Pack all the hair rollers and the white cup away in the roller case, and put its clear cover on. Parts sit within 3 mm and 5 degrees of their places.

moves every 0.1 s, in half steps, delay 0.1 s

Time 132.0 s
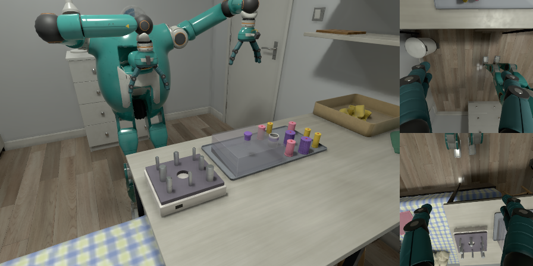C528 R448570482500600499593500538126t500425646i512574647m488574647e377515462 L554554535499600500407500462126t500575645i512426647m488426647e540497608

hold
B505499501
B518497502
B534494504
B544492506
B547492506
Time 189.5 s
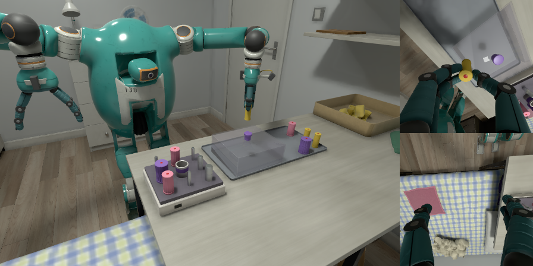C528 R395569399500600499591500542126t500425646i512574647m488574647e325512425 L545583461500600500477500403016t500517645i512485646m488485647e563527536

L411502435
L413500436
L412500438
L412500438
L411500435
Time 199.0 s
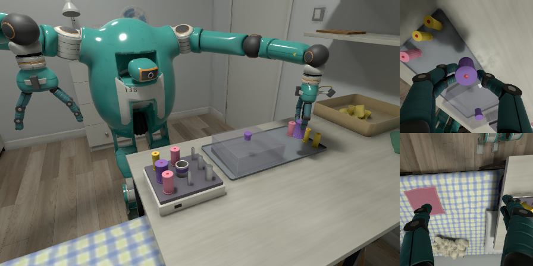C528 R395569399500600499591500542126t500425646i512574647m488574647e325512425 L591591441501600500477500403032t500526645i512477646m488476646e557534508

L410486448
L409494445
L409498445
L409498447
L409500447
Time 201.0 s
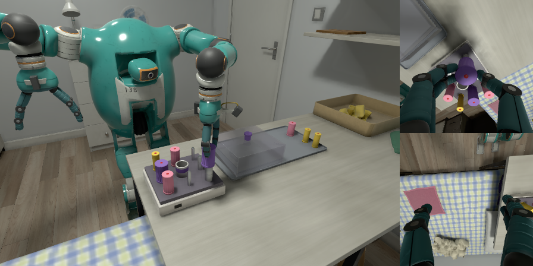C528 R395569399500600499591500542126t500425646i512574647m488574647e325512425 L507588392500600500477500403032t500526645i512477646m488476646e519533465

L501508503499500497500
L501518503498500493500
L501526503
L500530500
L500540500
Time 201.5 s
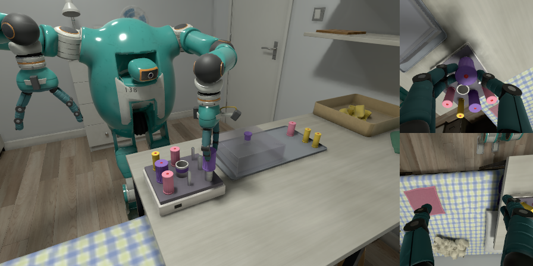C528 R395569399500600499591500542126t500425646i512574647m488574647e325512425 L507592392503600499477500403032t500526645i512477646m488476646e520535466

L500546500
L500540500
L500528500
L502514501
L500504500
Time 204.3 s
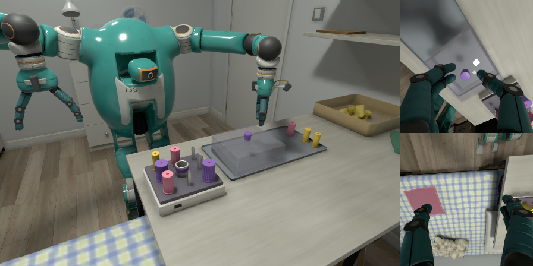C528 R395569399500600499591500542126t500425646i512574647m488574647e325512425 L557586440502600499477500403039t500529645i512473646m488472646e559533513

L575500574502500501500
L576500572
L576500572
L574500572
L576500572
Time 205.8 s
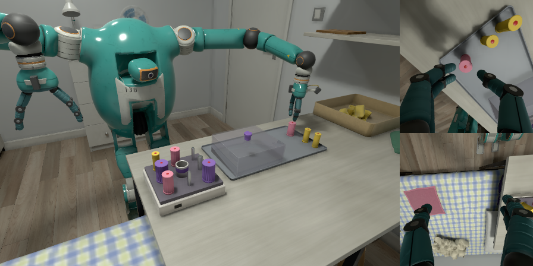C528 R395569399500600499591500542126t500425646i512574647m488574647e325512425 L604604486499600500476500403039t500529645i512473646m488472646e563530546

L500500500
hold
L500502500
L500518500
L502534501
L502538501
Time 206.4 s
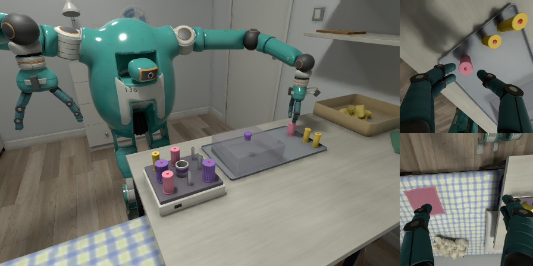C528 R395569399500600499591500542126t500425646i512574647m488574647e325512425 L604607486500600500476500403039t500529645i512473646m488472646e563531546

L501534498t500496500i500504500m500504500
L498522499m500505500
L500508500t500496500i500504500
Lt500496500i500504500m500505500
Lt500496500i500504500m500505500
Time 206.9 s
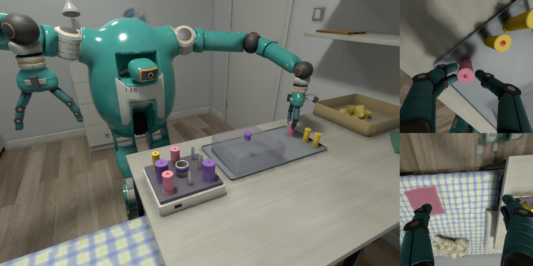C528 R395569399500600499591500542126t500425646i512574647m488574647e325512425 L604613486500600500476500403031t500525645i512477646m488477646e563535545

Lt500496500i500504500m500505500
Lt500501500i500504500m500500501
L500498500i500504500m500499500
L498480499t500497499i500501500m500503499
L497456497t500492498i500502499m500506498
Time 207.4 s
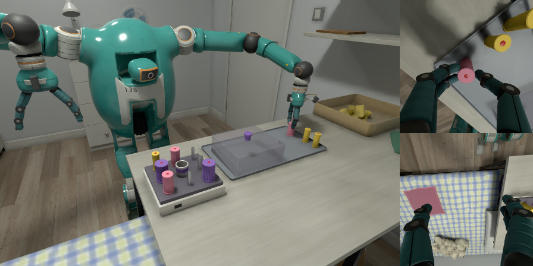C528 R395569399500600499591500542126t500425646i512574647m488574647e325512425 L604613486500600500476500403027t500524645i512481647m488479647e563535545

L488428491
L476412483t500492498i500504498m500506498
L462412471i500505498m500507498
L447422459
L436440449500502500500t500492498
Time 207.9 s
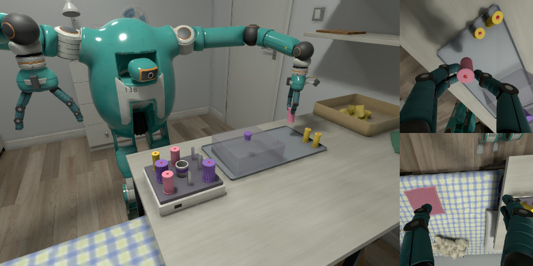C528 R395569399500600499591500542126t500425646i512574647m488574647e325512425 L598592481500600500476500403024t500521645i512481646m488480647e562526547

L426458441
L421476437i500505499m500508498
L419486436500502500500
L419494436t500492497
L417498436499502502500t500491497i500506498
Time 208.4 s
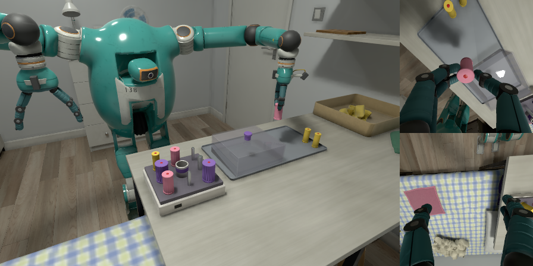C528 R395569399500600499591500542126t500425646i512574647m488574647e325512425 L577583465501600500474500403024t500521645i512481646m488480647e563526539

L416502433
L418502434499502502500
L418500434m500509497
L417500436500502500500
L417500436500504500500t500490497
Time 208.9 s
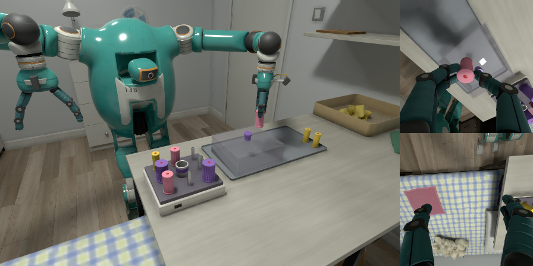C528 R395569399500600499591500542126t500425646i512574647m488574647e325512425 L554583446500600500473500404023t500521645i512481646m488480647e562531523

L417500436i500507498
L418500434
L419502436500502500500
L417500436
L417500436500502500500
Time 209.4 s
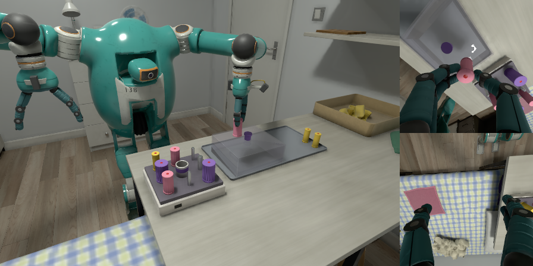C528 R395569399500600499591500542126t500425646i512574647m488574647e325512425 L531584428500600500470500405023t500521645i512481646m488480647e554535501

L419502436
L419504436499502502500
L421506437
L426510441498502499500
L442516455
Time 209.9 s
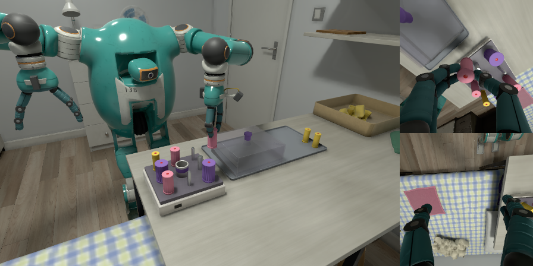C528 R395569399500600499591500542126t500425646i512574647m488574647e325512425 L508585411500600500469500405023t500521645i512481646m488480647e539536480

L460518468
L482512485
L495504496
hold
hold
L500508500505500504500
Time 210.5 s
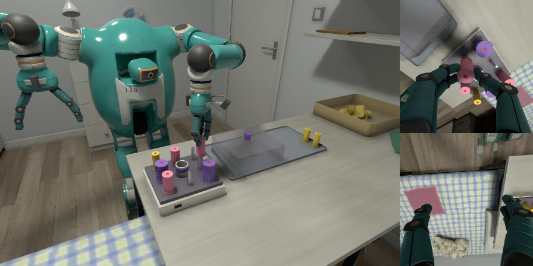C528 R395569399500600499591500542126t500425646i512574647m488574647e325512425 L501588405500600500468500405023t500521645i512481646m488480647e531537473

L501516498509500505500
L501524498507500505500
L500528500
L499540502
L500548500
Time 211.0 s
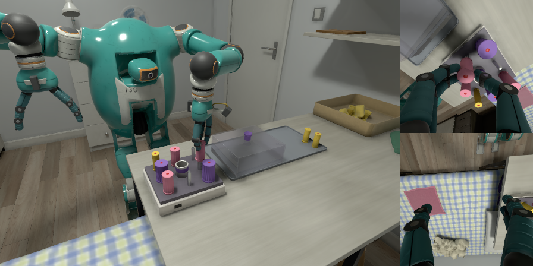C528 R395569399500600499591500542126t500425646i512574647m488574647e325512425 L501593405497600504468503405023t500521645i512481646m488480647e529539472

L500544500
L500530500
L500516500
hold
hold
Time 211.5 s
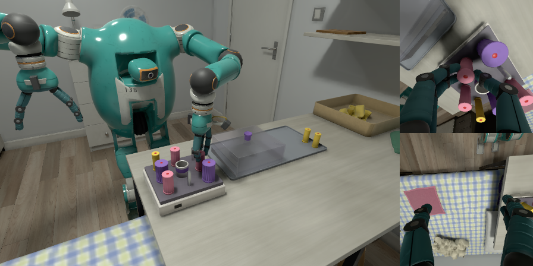C528 R395569399500600499591500542126t500425646i512574647m488574647e325512425 L501602405497600504468503405023t500521645i512481646m488480646e529544473

hold
L500502500t500495498i500503499m500504499
L500500500t500501500i500501500m500501500
L500498500t500502500i500498500m500499500
L500494500t500503500i500497500m500497500
L500478500t500503500i500496500m500496500
L504456501t500499500i500499500m500499500
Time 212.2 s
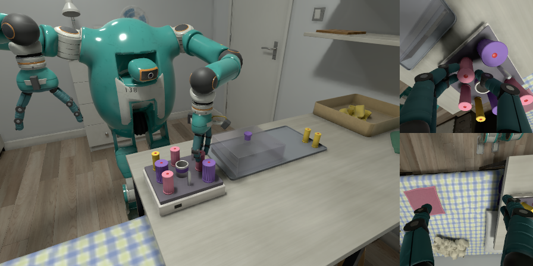C528 R395569399500600500591500542126t500425646i512574647m488574647e325512425 L501601405497600504468503405029t500524645i512479646m488478647e529544473

L518434509t500499500i500499500m500499500
L535426521t500499500
L561444537t500501500i500499500
L585468548500498500500
L593486553
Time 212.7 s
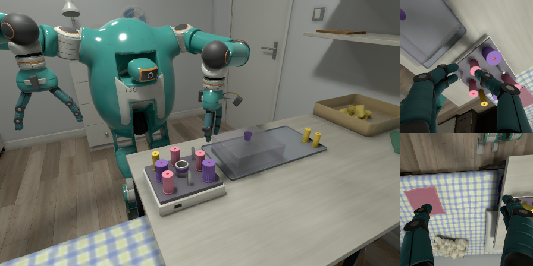C528 R395569399500600499591500542126t500425646i512574647m488574647e325512425 L511585411497600504469503405030t500524645i512477646m488477647e536536477

L595494556501498498500
L593498553499498497500
L593500553
L595500554500498500500
L595500554500498500500
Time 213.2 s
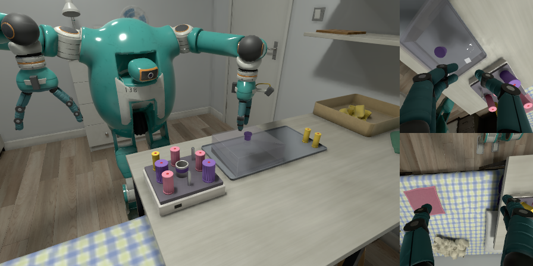C528 R395569399500600499591500542126t500425646i512574647m488574647e325512425 L538584426498600503470502405031t500525645i512477646m488477647e551534496

L595500554500498500500
L595500554499498497500
L593500553499498497500
L595500556
L593500553500498500500
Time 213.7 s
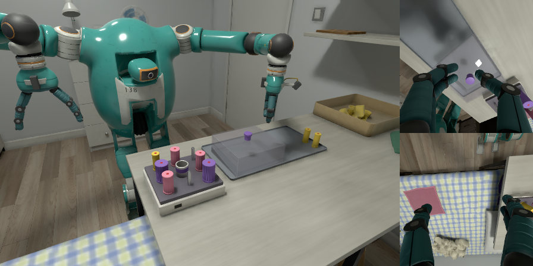C528 R395569399500600499591500542126t500425646i512574647m488574647e325512425 L564584441499600502472502404031t500525645i512477646m488477647e559532513

L593500553498496499500
L595500554
L595502556499498497500
L591508553
L593514553501498498500
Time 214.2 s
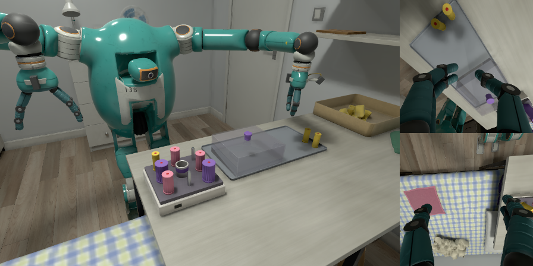C528 R395569399500600499591500542126t500425646i512574647m488574647e325512425 L590584456499600501474500403031t500525645i512477646m488477647e562530524

L588524549501498498500
L581536547499498497500
L570556541
L555570531
L532566518
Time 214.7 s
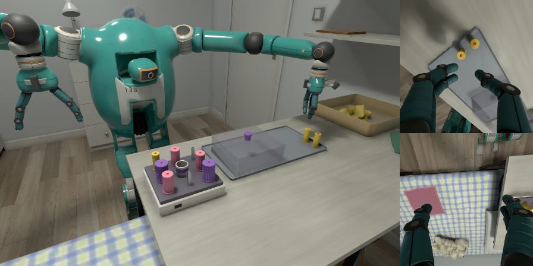C528 R395569399500600499591500542126t500425646i512574647m488574647e325512425 L612595469500600500476500403031t500525645i512477646m488477647e562533524

L514554507
L504530501
L502510501500498500500
hold
hold
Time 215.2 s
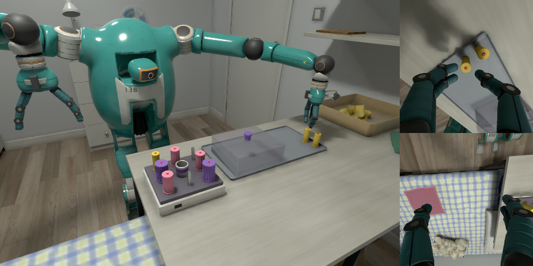C528 R395569399500600499591500542126t500425646i512574647m488574647e325512425 L615604470500600500476500403031t500525645i512477646m488477647e561538521

L498518499
L498536499
L498542499
L501534498t500496500i500503500m500505500
L500522500t500495500i500504500
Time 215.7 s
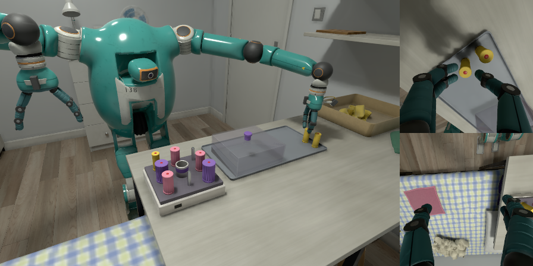C528 R395569399500600499591500542126t500425646i512574647m488574647e325512425 L615611470500600500476500403031t500524645i512477646m488477647e560541520

L500508500t500495500i500504500m500505500
Lt500495500i500504500m500505500
Lt500495500i500504500m500505500
Lt500495500i500504500m500505500
Lt500498499i500501500m500502499
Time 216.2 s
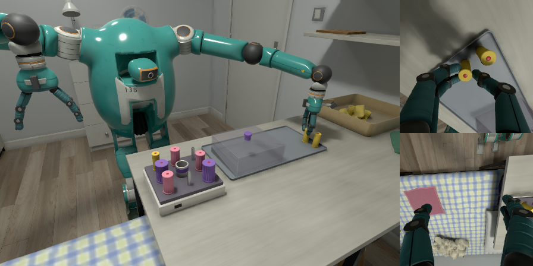C528 R395569399500600499591500542126t500425646i512574647m488574647e325512425 L615613470500600500476500403018t500518646i512482647m488483647e560543519

L500498500t500494498i500503499m500505498
L500480500t500490496i500506498m500508497
L500454500t500489496i500508497m500509497
L500422500t500489496i500509497m500510497
L496404499
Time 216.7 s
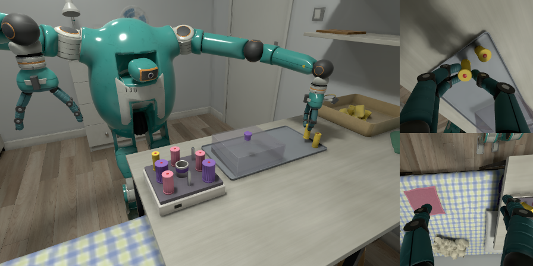C528 R395569399500600499591500542126t500425646i512574647m488574647e325512425 L615606470500600500476500403016t500516645i512483646m488484647e561540520

L486400491
L471412481
L447440464
L424468447
L414488439
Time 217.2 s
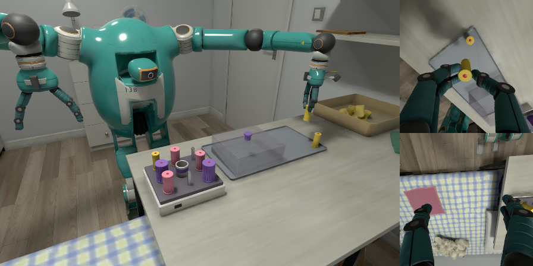C528 R395569399500600499591500542126t500425646i512574647m488574647e325512425 L606584464500600500477500403016t500516645i512483646m488484647e562529524

L410496437
L410500437
L412500438
L412502438
L414502439
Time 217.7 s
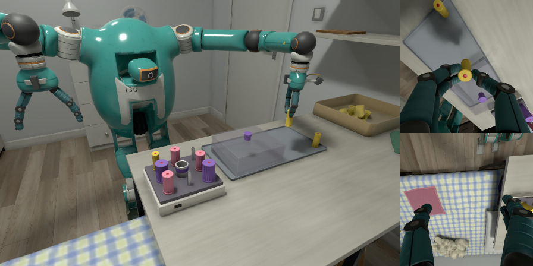C528 R395569399500600499591500542126t500425646i512574647m488574647e325512425 L582583447500600500477500403016t500516645i512483646m488484647e561530519

L412500438
L411500440
L410500437
L412500438
L414500439
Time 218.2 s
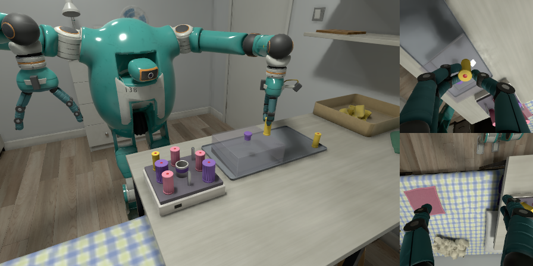C528 R395569399500600499591500542126t500425646i512574647m488574647e325512425 L557584430500600500477500403016t500516645i512483646m488484647e556532506

L413500440
L411500440
L410500437
L412500438
L412500438
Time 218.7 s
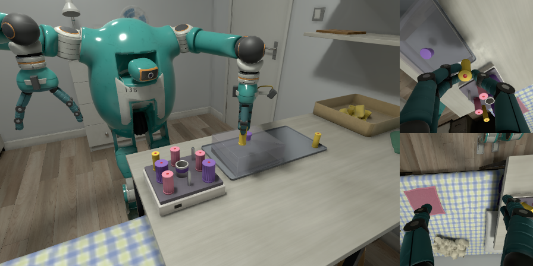C528 R395569399500600499591500542126t500425646i512574647m488574647e325512425 L532584413500600501476501403016t500516645i512483646m488484647e546534488

L414500439
L414500439
L412500438
L412500438
L413502440
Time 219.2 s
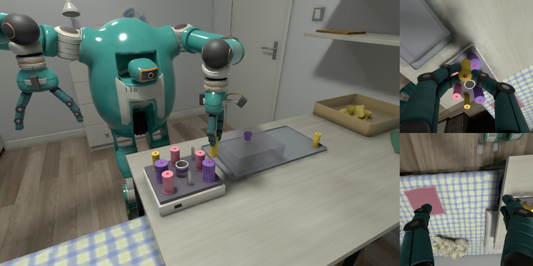C528 R395569399500600499591500542126t500425646i512574647m488574647e325512425 L508584396500600501476501403016t500516645i512483646m488484647e526532470

L418506444
L442516460
L470526478
L491518490
L499506497
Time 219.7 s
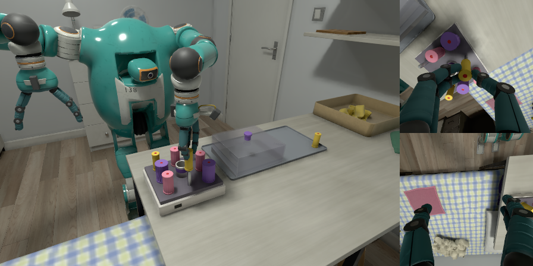C528 R395569399500600499591500542126t500425646i512574647m488574647e325512425 L492588385500600501476501403016t500516645i512483646m488484647e503531459

hold
hold
L502510501
L504518501502500501500
L504526499
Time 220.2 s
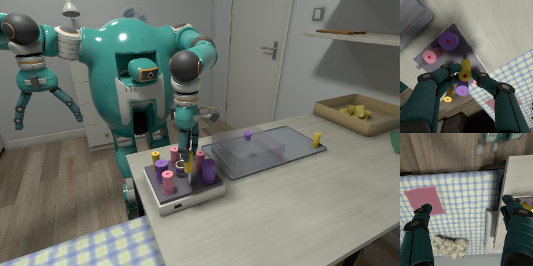C528 R395569399500600499591500542126t500425646i512574647m488574647e325512425 L492589385500600500476500403016t500516645i512483646m488484647e503532459

L501532498
L498542499
L500546500
L500538500
L500526500
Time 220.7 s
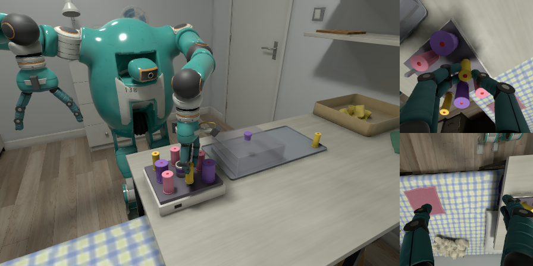C528 R395569399500600499591500542126t500425646i512574647m488574647e325512425 L493600385500600501476501403016t500516645i512483646m488484647e500536459

L499512502
L500504500
hold
hold
L500500500t500492497i500505498m500507497
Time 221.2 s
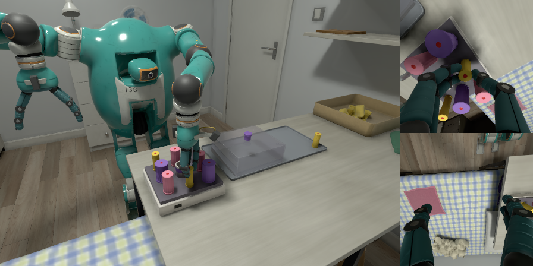C528 R395569399500600499591500542126t500425646i512574647m488574647e325512425 L492602385500600501476501403016t500517645i512483646m488484647e499538459

Lt500497499i500502499m500502499
L500498500t500501500i500499500m500499500
L502494501t500502500i500498500m500498500
L506478502t500503500i500497500m500497500
L512460507t500500499i500499500m500499500
L539452521498502499500t500505500i500495500m500494500
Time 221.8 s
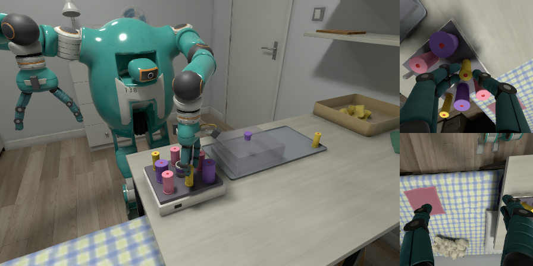C528 R395569399500600499591500542126t500425646i512574647m488574647e325512425 L493598385500600501476501403022t500520646i512481646m488481647e501537459

L569454534499502497500i500497500
L589472543499502497500i500497500e596500541
L594490547499504497500m500499500e591510548
L594502551499504497500
L593502553499504497500
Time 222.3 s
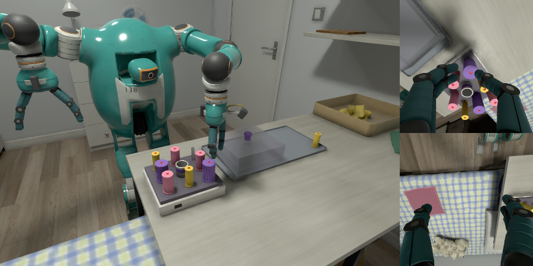C528 R395569399500600500591500542126t500425646i512574647m488574647e325512425 L514591396503600499474500403030t500524646i512477646m488476647e524535468

L593504555499502497500
L590508556499502497500
L592510557501504496500
L592510557501504496500
L590512556499502497500
